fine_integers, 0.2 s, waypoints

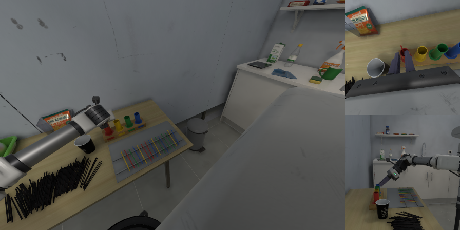R 814 -69 155, 75 -4 -66, -5 -100 0, 13. Base. Camera 234 -56 570, 58 -50 -64, -66 -75 0
81401,-6884,15516,28454,-785,12771,1302,0,0,0

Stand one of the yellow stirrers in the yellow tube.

79709,-6873,15059,29489,-958,10254,1302,-12,6,0
